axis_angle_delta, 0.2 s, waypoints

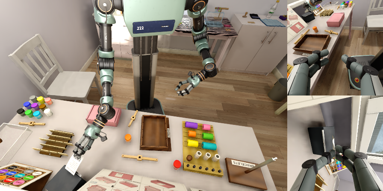R 603 -449 139, 71 -62 -34, 26 -22 94, 0, tips 0 -7 146, 12 7 147, -12 6 147. L 298 150 151, 11 -84 -54, -98 0 -21, 29, tips 0 24 145, 12 -23 147, -12 -23 146. Base. Camera 888 -198 817, -66 13 -74, 18 98 1

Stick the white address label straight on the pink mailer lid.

right position: -4.2 1.0 0.1; rotation: 0.15 0.07 0.99 3.0; gripper: 0.0; thumb: 0.0 0.6 -0.3; index: 0.0 -0.5 -0.2; middle: 0.0 -0.6 -0.2
left position: 0.0 0.0 0.0; gripper: 2.9; thumb: 0.0 -0.1 0.0; index: 0.0 0.0 0.0; middle: 0.0 0.0 0.0
base: 0.0 0.0 0.0
